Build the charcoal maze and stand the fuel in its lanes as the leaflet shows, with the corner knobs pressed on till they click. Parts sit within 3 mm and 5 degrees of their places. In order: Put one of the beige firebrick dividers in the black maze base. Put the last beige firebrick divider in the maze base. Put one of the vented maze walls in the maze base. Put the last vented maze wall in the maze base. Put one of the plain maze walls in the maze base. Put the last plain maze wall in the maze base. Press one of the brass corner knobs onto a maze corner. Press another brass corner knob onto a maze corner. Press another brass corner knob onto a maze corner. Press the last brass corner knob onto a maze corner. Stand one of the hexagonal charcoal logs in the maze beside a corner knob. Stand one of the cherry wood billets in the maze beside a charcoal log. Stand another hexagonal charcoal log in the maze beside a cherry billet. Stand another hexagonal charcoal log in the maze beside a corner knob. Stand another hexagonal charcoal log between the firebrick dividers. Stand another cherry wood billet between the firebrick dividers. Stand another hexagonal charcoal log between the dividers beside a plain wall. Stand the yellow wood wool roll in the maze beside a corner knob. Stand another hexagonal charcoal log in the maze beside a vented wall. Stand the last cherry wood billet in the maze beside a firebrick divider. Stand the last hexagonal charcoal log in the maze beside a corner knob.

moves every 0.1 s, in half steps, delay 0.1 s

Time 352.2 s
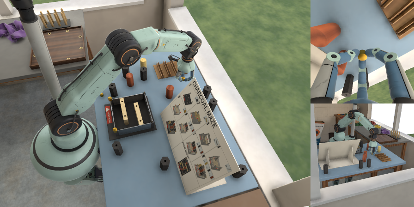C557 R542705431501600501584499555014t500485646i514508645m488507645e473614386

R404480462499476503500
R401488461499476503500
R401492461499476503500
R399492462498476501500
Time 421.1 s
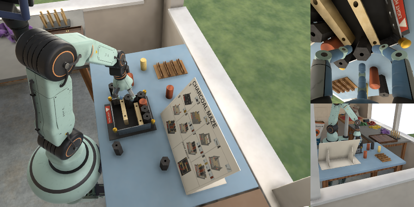C557 R468703400511599498432509573052t500466647i530517647m470517647e435584343

R447482548504534509500
R433498561505542511500
R428502564506544513500
R431506560504544514500
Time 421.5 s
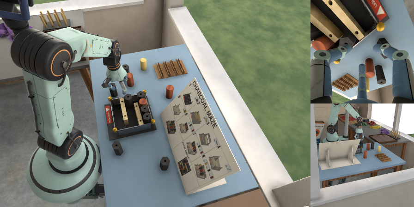C557 R457697409506600499449504586056t500464647i531518647m469518647e434584344

R439510554503538512500
R459520536502526504500
R480526518501512497500
R494518505
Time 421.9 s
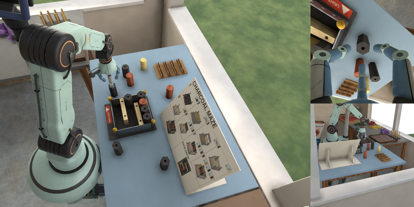C557 R445700421499600500474500596056t500464647i531518647m469518647e434586352

R500506500500502500500
hold
R500500500
R500502500
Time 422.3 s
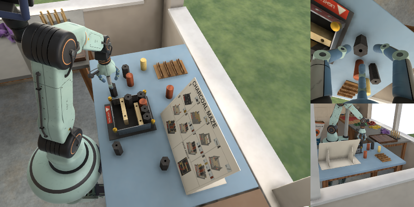C557 R444702421500600500476500597056t500464647i531518647m469518647e434586354

R500512500
R499524498
R497534499
R500538500
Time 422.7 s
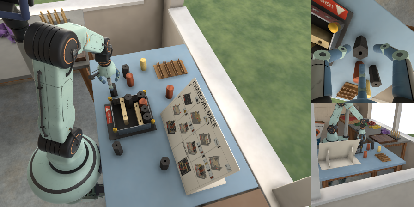C557 R444705421500600500476500597056t500464647i531518647m469518647e434587355

R500536500
R500528500
R500514500
hold
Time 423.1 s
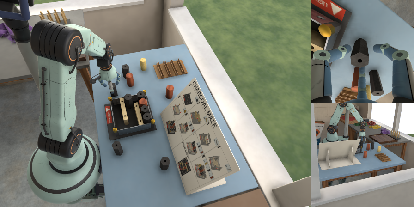C557 R444712421500600500476500597056t500464647i531518647m469518647e436589360

hold
Rt500506500i494497500m506497500
Rt500512500i489494500m511494500
Rt500512500i489494500m511494500
Rt500501499i498499499m502499499
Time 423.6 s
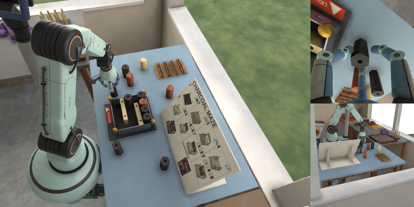C557 R444712421500600500476500597041t500471647i524514647m475515647e436589360

R500502500501500502500t500503497i497498497m505496496
Rt500507496i493496495m510492494
R500498500t500509497i491495496m510492495
R500482500t500510497m510491496
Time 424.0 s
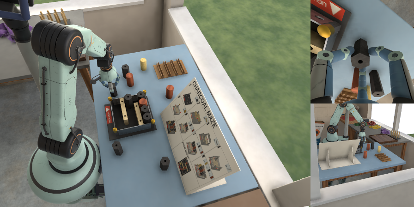C557 R444713421499600500476500597037t500472646i520512645m477515646e436589360

R500462500
R501436497
R506416493
R520410476
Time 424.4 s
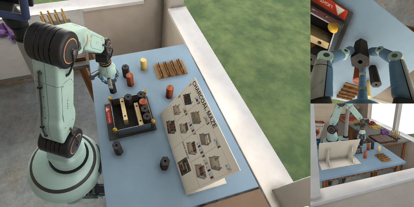C557 R444702421499600501476499597036t500472646i520512645m477515646e435587355

R535416460
R549436443
R560460429i493495497m510490495
R565476420497500499500
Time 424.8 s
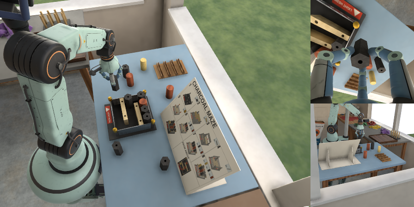C557 R452687411499600501476499597036t500472646i520512645m477515646e432582340

R567484419
R564490423
R555494433
R538508454m509490496
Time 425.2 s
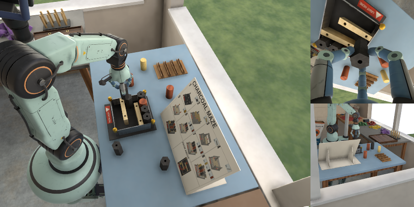C557 R466683394499600501476499597036t500472646i519511645m477514646e428581329

R521520478
R507518492
hold
hold
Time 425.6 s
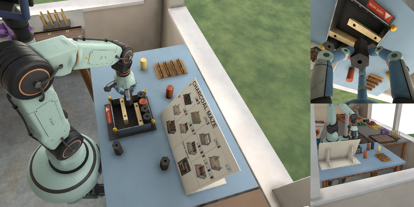C557 R470686389500600500476500597036t500472646i519511645m476514646e427581328

hold
R500502500499502498500i495496498m510489495
R499506498498502496500
R499516498498502496500
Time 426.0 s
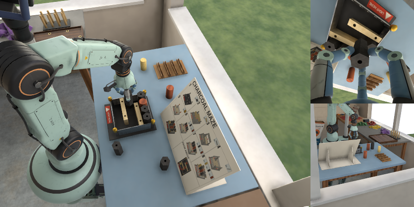C557 R470687389501600500477501597036t500472646i519511645m476513646e427581328

R499526498
R500536500
R500544500
R500554500
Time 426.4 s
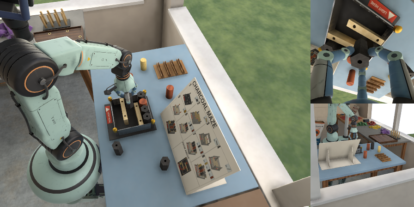C557 R470693389502600499477501597036t500472646i519511645m476513646e429581330

R499558498
R499558498
R498552501
R500538500
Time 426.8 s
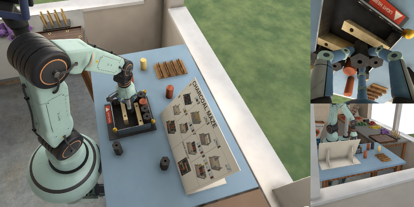C557 R470706389502600499477502597036t500472646i519511645m476513646e434583337

R500524500
R500510500502500499500
hold
R500500500
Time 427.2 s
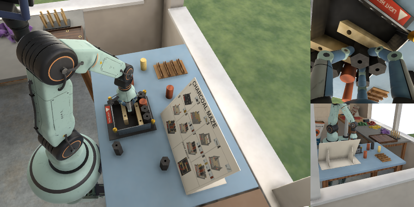C557 R470710389502600499477501597036t500472646i519511645m476513646e437584341

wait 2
R500502500i496495498m509489495
R503504501499500503500t500508498i497496499m507492497
Rt500503499i499499499m502497499
Rt500499500i501501500m499501500
